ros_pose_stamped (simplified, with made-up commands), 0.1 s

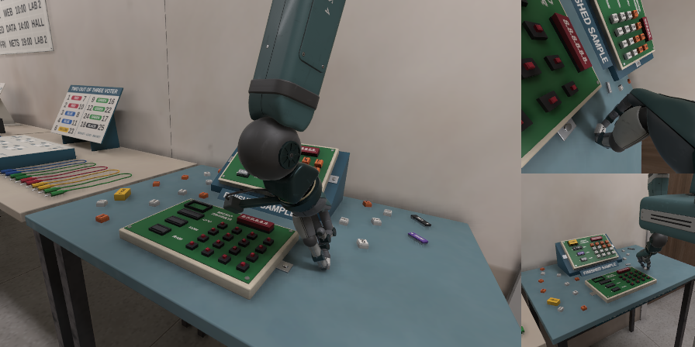R 450 -151 17, 5 -38 -92, 99 11 1, 6, tips 14 30 125, 16 58 126, 7 44 73. Base. Camera 63 -249 272, 82 50 -29, 53 -85 5
pose: {position: {x: 0.4496, y: -0.1511, z: 0.0169}, orientation: {x: 0.656, y: 0.729, z: -0.125, w: 0.149}}
gripper: {position: 0.0061}
thumb: {thumb_x: 0.0145, thumb_y: 0.0299, thumb_z: 0.1246}
index: {index_x: 0.0157, index_y: 0.0584, index_z: 0.1260}
middle: {middle_x: 0.0066, middle_y: 0.0435, middle_z: 0.0732}
base: {forward: 0.0000, left: 0.0000, turn_left: 0.000}

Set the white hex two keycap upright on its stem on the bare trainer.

pose: {position: {x: 0.4498, y: -0.1526, z: 0.0172}, orientation: {x: 0.777, y: 0.626, z: -0.050, w: 0.045}}
gripper: {position: 0.0024}
thumb: {thumb_x: 0.0151, thumb_y: 0.0327, thumb_z: 0.1239}
index: {index_x: 0.0162, index_y: 0.0557, index_z: 0.1260}
middle: {middle_x: 0.0065, middle_y: 0.0435, middle_z: 0.0738}
